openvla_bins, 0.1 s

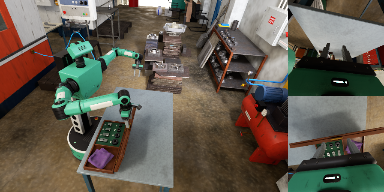R -102 171 1115, 9 79 60, -14 61 -78, 72. L -80 -223 1816, -11 99 4, 99 11 -8, 41. Base. Camera 1899, 4 -79 -62

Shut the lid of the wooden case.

128 132 131 128 128 128 168 128 128 128 128 128 128 95 128 128 128
